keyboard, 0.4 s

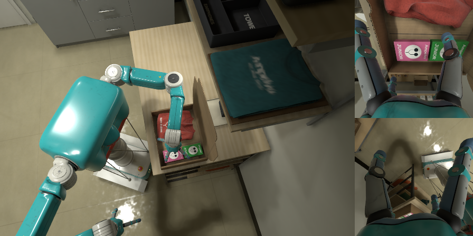R -262 1058 -82, 0 100 0, -29 0 96, 126, tips 0 -73 123, 95 0 109, 0 73 123, -96 0 109. L -19 1113 295, 0 100 0, 53 0 85, 126, tips 0 73 123, 96 0 109, 0 -73 123, -96 0 108. Base. Camera 1226, 0 92 39, 100 0 0

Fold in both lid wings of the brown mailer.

R> w1 L> a1 w2 B 1 -7 8.6
